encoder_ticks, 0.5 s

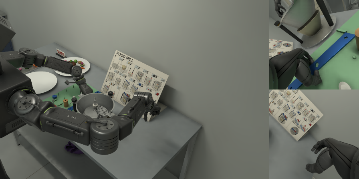R joints 113 78 -123 99 81 -44 20, 534 -419 212, 0 0 -100, 100 9 0, 40, tips 13 13 104, 20 65 105, 5 66 105, -8 34 55, -18 33 50. L joints 68 27 -98 62 120 -48 -76, 548 90 6, 1 0 -100, 1 100 0, 14, tips 15 -21 91, 14 -57 91, 5 -38 53, -8 -34 48, -18 -34 44. Torso joints 840. Base. Camera -224 -929 1063, 62 50 -60, 66 -75 5
3338,2941,654,3177,2971,1546,2275,40,13,13,104,20,65,105,5,66,105,-8,34,55,-18,33,50,2824,2360,931,2752,3418,1503,1185,14,15,-21,91,14,-57,91,5,-38,53,-8,-34,48,-18,-34,44,840,0,0,2048

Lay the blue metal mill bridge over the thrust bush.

3338,2943,654,3178,2970,1545,2275,40,13,13,104,20,65,105,5,66,105,-8,34,56,-18,33,50,2849,2381,930,2796,3408,1498,1221,0,16,-42,80,18,-36,80,5,-37,53,-9,-35,47,-18,-35,43,840,0,0,2048
